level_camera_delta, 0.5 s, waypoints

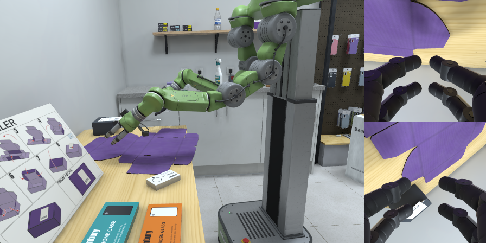R -162 269 1267, -72 62 -32, -16 -60 -79, 31, tips 18 -24 147, 18 23 147, -18 23 147, -18 -23 147. L -301 317 958, -77 63 13, -11 8 -99, 8, tips 18 12 146, 18 -12 147, -18 -12 147, -18 12 147. Base. Camera 404, -1 26 97, 100 4 0

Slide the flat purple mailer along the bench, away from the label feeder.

R533549575570496481501t500499500i500500500m500500500r500500500 L522502487488510474499t500500500i500501500m500500500r500500500 B500500500
